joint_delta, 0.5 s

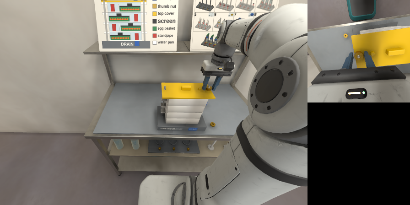R joints 14 -1 100 0 81 168, 452 -98 259, 0 0 -100, 4 100 0, 34. Torso joints 386. Base. Head 1 43. Camera 6 152 572, 73 2 -68, 2 -100 0

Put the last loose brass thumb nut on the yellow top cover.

R503495476502524457500 B500500500
